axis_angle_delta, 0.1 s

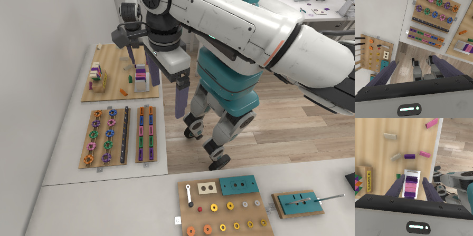R 337 -322 965, -7 -15 -99, -89 46 0, 62. L 423 124 1168, 0 0 -100, 0 -100 0, 128. Base. Camera 572 408 1532, -31 -47 -83, -85 52 2

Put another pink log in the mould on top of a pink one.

right position: -3.3 -3.0 -0.8; rotation: 0.65 -0.32 -0.68 4.4
left position: 0.0 -0.1 0.0; rotation: 0.76 -0.65 -0.04 0.1
base: 0.0 0.0 0.0
